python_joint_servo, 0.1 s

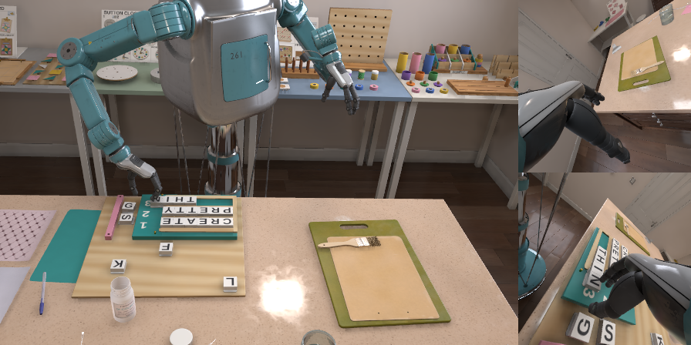R joints -63 39 28 111 90 -39 -71, 135 -421 70, 0 -1 -100, 81 59 -1, 45, tips 15 16 125, 22 76 126, 4 76 125. L joints 24 31 -31 141 20 -111 46, 368 180 290, 0 0 -100, -100 0 0, 96, tips 15 12 123, 21 -106 124, 4 -106 125. Torso joints 552. Base. Camera 1261 -1027 960, -60 59 -54, 67 74 5
right.servo_j([-1.102, 0.680, 0.483, 1.936, 1.574, -0.679, -1.241])
right.gripper.move(0.045)
right.move_thumb(0.015, 0.016, 0.125)
right.move_index(0.022, 0.076, 0.126)
right.move_middle(0.004, 0.076, 0.125)
left.servo_j([0.423, 0.540, -0.533, 2.454, 0.340, -1.935, 0.806])
left.gripper.move(0.096)
left.move_thumb(0.015, 0.012, 0.123)
left.move_index(0.021, -0.106, 0.124)
left.move_middle(0.004, -0.106, 0.125)
torso.move(0.552)
base.move(0.000, 0.000, 0.000)

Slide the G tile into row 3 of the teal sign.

right.servo_j([-0.967, 0.688, 0.531, 1.817, 1.649, -1.045, -1.603])
right.move_middle(0.004, 0.077, 0.125)
left.servo_j([0.427, 0.538, -0.533, 2.454, 0.342, -1.940, 0.806])
torso.move(0.551)
